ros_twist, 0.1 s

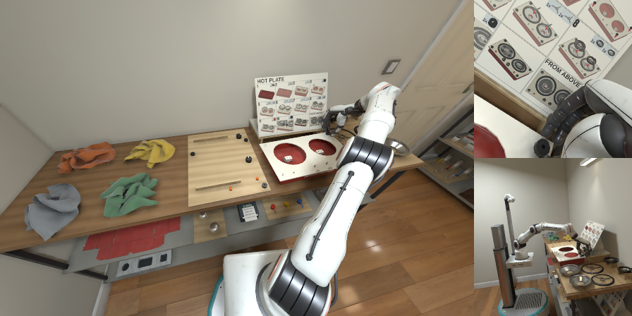R 718 -443 92, -1 0 -100, 99 14 -1, 26, tips 20 43 177, 34 90 178, 9 89 178, -14 57 94, -30 56 84. Base. Head -5 45. Camera 24 146 622, 70 -6 -71, -9 -100 0

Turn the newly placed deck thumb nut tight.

twist: {linear: {x: -0.061, y: 0.091, z: 0.003}, angular: {x: 0.00, y: 0.00, z: 0.00}}
gripper: {position: 0.025}
thumb: {thumb_x: 0.000, thumb_y: 0.000, thumb_z: 0.000}
index: {index_x: 0.000, index_y: 0.000, index_z: 0.000}
middle: {middle_x: 0.000, middle_y: 0.000, middle_z: 0.000}
ring: {ring_x: 0.000, ring_y: 0.000, ring_z: 0.000}
little: {little_x: 0.000, little_y: 0.000, little_z: 0.000}
cmd_vel: {linear: {x: 0.000, y: 0.000}, angular: {z: 0.00}}
head: {pan: 0.00, tilt: 0.00}
